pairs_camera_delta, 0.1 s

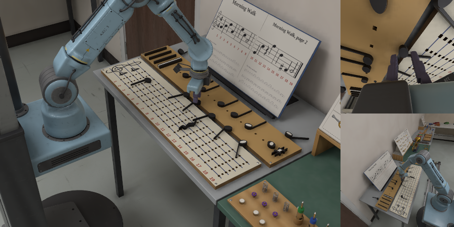R 104 -70 1740, 0 80 60, -34 57 -75, 27. Base. Camera 1038, -1 -79 -61

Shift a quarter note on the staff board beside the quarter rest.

position x=+0 y=+10 z=+7 rotation rx=+0.0 ry=+0.4 rz=+0.3 | base forward=+0 left=+0 turn_left=+0.0
